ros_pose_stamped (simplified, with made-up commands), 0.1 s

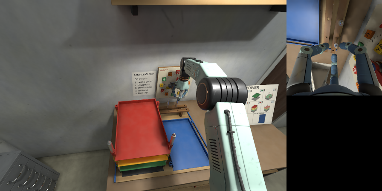R 615 -133 187, -1 1 -100, 94 -35 -1, 32, tips 0 -24 146, 21 13 147, -21 12 146. Base. Head -8 40. Camera 59 198 710, 75 -10 -65, -13 -99 0
pose: {position: {x: 0.6150, y: -0.1330, z: 0.1873}, orientation: {x: -0.822, y: -0.569, z: 0.000, w: 0.004}}
gripper: {position: 0.0324}
thumb: {thumb_x: 0.0000, thumb_y: -0.0240, thumb_z: 0.1463}
index: {index_x: 0.0213, index_y: 0.0127, index_z: 0.1471}
middle: {middle_x: -0.0206, middle_y: 0.0122, middle_z: 0.1465}
base: {forward: 0.0000, left: 0.0000, turn_left: 0.000}
head: {pan: -0.132, tilt: 0.706}

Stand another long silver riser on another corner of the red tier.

pose: {position: {x: 0.6218, y: -0.1359, z: 0.1773}, orientation: {x: -0.822, y: -0.569, z: -0.003, w: 0.000}}
gripper: {position: 0.0327}
thumb: {thumb_x: 0.0000, thumb_y: -0.0237, thumb_z: 0.1464}
index: {index_x: 0.0212, index_y: 0.0125, index_z: 0.1471}
middle: {middle_x: -0.0212, middle_y: 0.0119, middle_z: 0.1466}
base: {forward: 0.0000, left: -0.0001, turn_left: 0.000}
